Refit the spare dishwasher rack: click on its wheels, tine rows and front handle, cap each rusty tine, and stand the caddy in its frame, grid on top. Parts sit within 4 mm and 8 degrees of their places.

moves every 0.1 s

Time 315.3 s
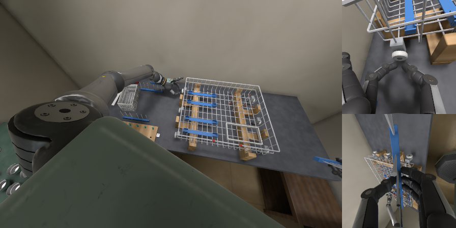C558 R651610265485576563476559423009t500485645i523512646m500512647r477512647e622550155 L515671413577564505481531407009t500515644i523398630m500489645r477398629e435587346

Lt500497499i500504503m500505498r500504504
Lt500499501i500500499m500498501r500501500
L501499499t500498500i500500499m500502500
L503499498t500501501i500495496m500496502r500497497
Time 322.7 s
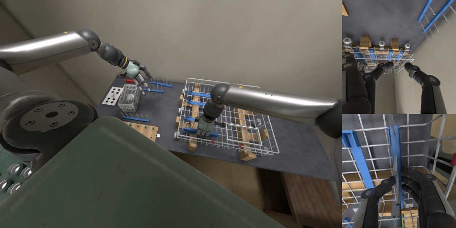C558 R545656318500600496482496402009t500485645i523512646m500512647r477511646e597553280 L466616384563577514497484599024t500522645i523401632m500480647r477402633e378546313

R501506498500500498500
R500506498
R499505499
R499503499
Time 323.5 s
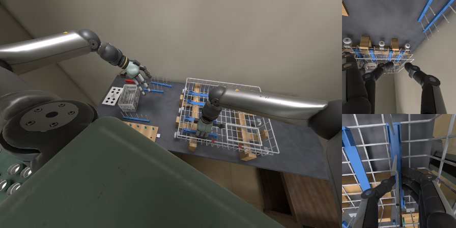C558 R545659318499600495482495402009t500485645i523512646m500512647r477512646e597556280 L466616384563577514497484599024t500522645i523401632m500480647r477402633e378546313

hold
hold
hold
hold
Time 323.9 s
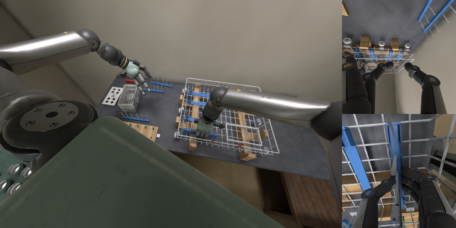C558 R545659318498600496482496402009t500485645i523512646m500512647r477512646e597556280 L466616384563577514497484599024t500522645i523401632m500480647r477402633e378546313

R500502498t500520490i500489495m500488494r500488495
R501504498t500532481i500482492m500481491r500482492
R501505499t500536477i500480490m500479489r500479490
R501506498i500480490
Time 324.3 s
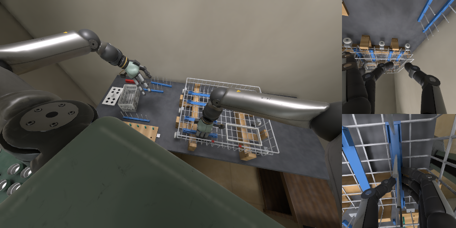C558 R545660318498600496482496402007t500486644i523511646m500511646r477511646e597556280 L466616384563577514497484599024t500522645i523401632m500480647r477402633e378546313

R501508498m500479490
R501510498t500534478
R500510498t500535477i500481491
hold
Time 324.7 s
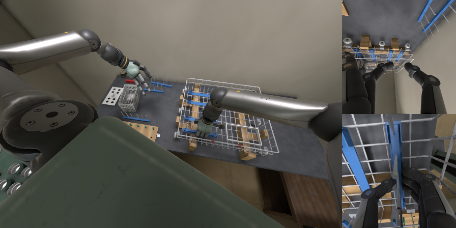C558 R545661319498600496482496402007t500486643i523511645m500511646r477511646e597557280 L466616385563577514497484599024t500522645i523401632m500480647r477402633e378546314

hold
R500505498
R500502498t500527484i500485494m500484493r500484493
R500501498t500510496i500495498m500494498r500494498
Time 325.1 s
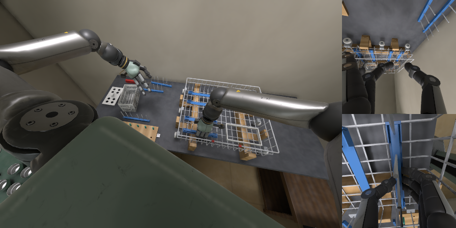C558 R545661318498600496482496402007t500486644i523512646m500511646r477511646e597557280 L466616385563577514497484599024t500522645i523401632m500480647r477402633e378546313

Rt500499500i500499500m500500501r500500501
Ri500501500m500501500r500501500
hold
Rt500500499i500501499m500501499r500501499
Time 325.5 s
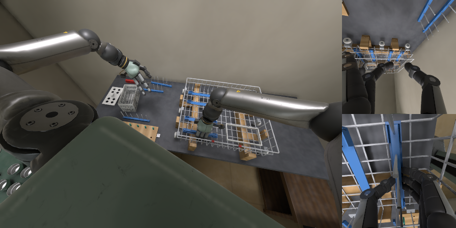C558 R545661318498600496482496402011t500484644i523513646m500513646r477513647e597557280 L466616385563577514497484599024t500522645i523401632m500480647r477402633e378546313

Rt500498500i500503500m500502500r500503500
Rt500494500i500506500m500507500r500507500
Rt500492501i500507501m500507500r500508500
Rt500494501i500505501r500505500
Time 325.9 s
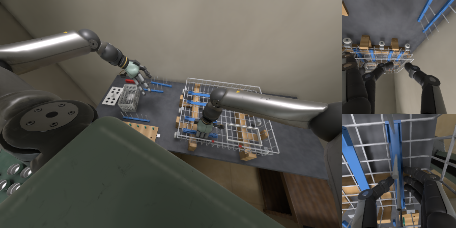C558 R545661318498600496482496402022t500479644i523519646m500519646r477519647e597557279 L466616384563577514497484599024t500522645i523401632m500480647r477402633e378546313

Rt500498501
Rm500501500
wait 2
Li500498498r500496497
Lt500508503i500501501m500492502r500499500
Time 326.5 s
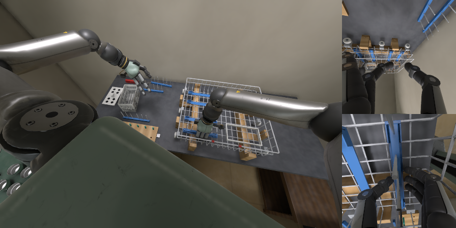C558 R545661318498600496482496402025t500478645i523520647m500521646r477520647e597557279 L466616384563577514497484599024t500522645i523402633m500480647r477401633e378546313

Lt500525505i500509506m500475504r500509506
Lt500539504i500514510m500462503r500520513
Lt500544499i500519511m500454498r500522512
Lt500533496i500518508m500466495
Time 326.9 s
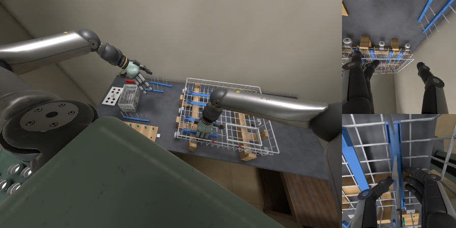C558 R545661318498600496482496402025t500478645i523520647m500521646r477520647e597557279 L466616384563577514497484599102t500558650i523417643m500439650r477422646e378546313

Lt500523494
Lt500513496r500502500
Lt500507498m500497499
hold
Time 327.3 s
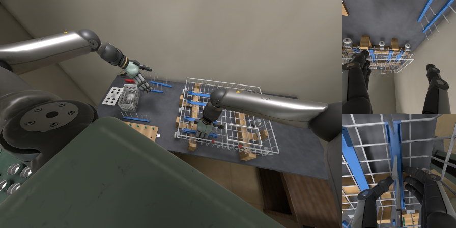C558 R545661318498600496482496402025t500478645i523520647m500521646r477520647e597557279 L466616384563577514497484599126t500575645i523427646m500426646r477426646e378546313

L500500497498498500500t500499499i500503500m500503500r500502500
R500496499 L497505492488486502500t500495500i500506501m500507501r500506500
R500492499 L494511486478473504500t500491500i500509500m500510500r500509500
R501484498 L493514482474467504500t500490500i500510500m500510500r500510500e501506502
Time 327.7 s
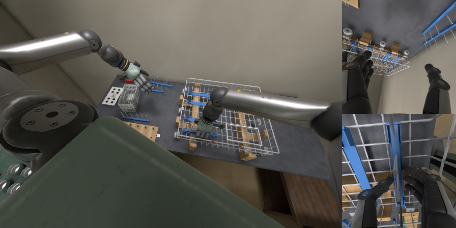C558 R545659318498600496482496402025t500478645i523520647m500521646r477520647e597556279 L464620381556582513470506595117t500569645i523434647m500434647r477433647e378546313

R502475498 L493514481474464504500t500490500i500511500m500511500r500510500e502506502
R506462497e506468497 L493514482475462505500t500492500i500511500m500511500r500511500
R512452494e510455492 L493514482476462506500t500493500i500511500m500511500r500511500e504501506
R522449488502504501500e523460480 L493515482477462506500t500494500i500512500m500511500r500511500
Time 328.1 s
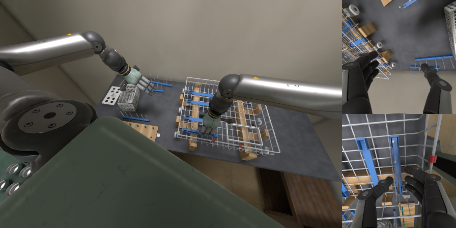C558 R549640316498600497481497402025t500478645i523520647m500521646r477520647e601542277 L461626373543590510423531557095t500559646i523447647m500447647r477446647e378547313

R532451484505508501500e535461467 L493515482479460506500t500494499i500512500m500511500r500511500
R542459479508511502500e540464455 L494515482481459506500t500493499i500512500m500512500r500511500
R548465475509513503500e544473444 L493514482482458507500t500492499i500512500m500512500r500511500
R551472473510514504500 L493515482484458507500t500491500i500512500m500512500r500512500
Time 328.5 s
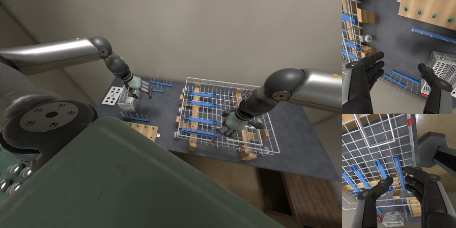C558 R567623308495599510464508407025t500478645i523520647m500521646r477520647e619527257 L457633366529595507405530491074t500552645i523461647m500461647r477458647e379547316

R553478473510514504500 L493515483486458507500t500490500i500512500m500512500r500512500
R554485472509513504500 L493515483487457508500t500489500i500512500m500512500r500512500
R556488472509513504500 L493516483489456508500t500490500i500511500m500512500r500512500
R557492472509513505500 L493516484491456508500t500490500i500505500m500505500r500505500
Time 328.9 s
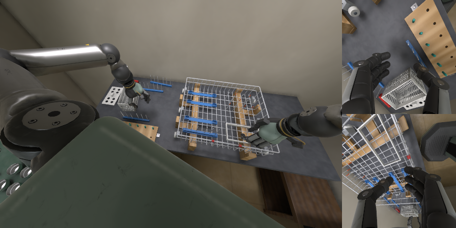C558 R591617296492596526445518418025t500478645i523520647m500521646r477520647e635530223 L453640359514599504429513431050t500542645i523474647m500474647r477472647e382549320

R557494470509514506500 L493516483492456509500t500489500i500505500m500505500r500506500
R557497470509514506500 L493516483494456509500t500488500r500504500
R558499470509513506500 L493517485496459509500t500488500i500502500
R558500470509513507500 L494516488497475506500t500498499i500502499m500502499
